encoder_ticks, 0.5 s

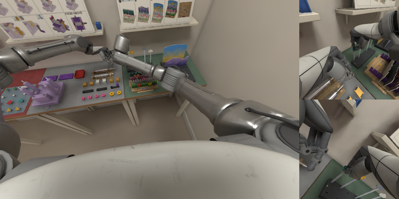R joints 63 1 -51 58 5 -67 58, 817 101 138, 26 -6 -96, 96 12 26, 0, tips 18 46 133, 18 57 135, 7 47 72, -11 44 64. L joints 69 57 -76 84 106 -37 22, 741 195 136, -25 -47 -85, -94 34 9, 3, tips 16 -36 134, 17 -65 135, 7 -47 80, -11 -43 71. Torso joints 758. Base. Camera 124 -5 620, 50 -6 -86, -11 -99 0
2766,2062,1464,2705,2102,1290,2705,0,18,46,133,18,57,135,7,47,72,-11,44,64,2838,2696,1186,3004,3256,1628,2300,3,16,-36,134,17,-65,135,7,-47,80,-11,-43,71,758,0,0,2048

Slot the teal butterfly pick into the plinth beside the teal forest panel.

2773,2073,1482,2753,2111,1244,2688,0,23,84,110,27,16,107,7,48,67,-11,47,60,2838,2696,1186,3004,3256,1628,2301,4,16,-37,134,17,-65,135,7,-47,80,-11,-43,71,758,0,0,2048
